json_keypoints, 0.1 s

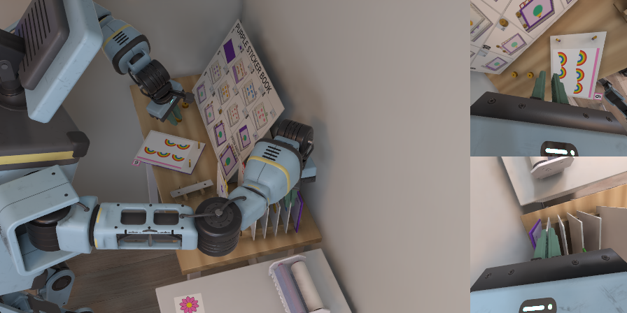R 613 -346 960, -4 -13 -99, -94 33 0, 2. L 532 96 929, 33 6 -94, -86 -38 -33, 13. Base. Camera -68 -1040 2154, 40 55 -73, 83 -55 4
{"right": {"points": [618.2, -330.3, 1079.0, 623.2, -349.9, 960.2, 602.4, -342.5, 960.1]}, "left": {"points": [492.3, 88.4, 1042.0, 517.6, 89.3, 923.5, 546.5, 101.9, 934.5]}, "base": [0.0, 0.0, 0.000]}

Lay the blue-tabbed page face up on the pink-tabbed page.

{"right": {"points": [606.6, -326.6, 1108.6, 616.4, -347.7, 990.4, 597.3, -341.0, 989.4]}, "left": {"points": [492.0, 88.6, 1042.3, 517.4, 89.4, 923.8, 546.2, 102.1, 934.8]}, "base": [0.1, 0.0, 0.000]}
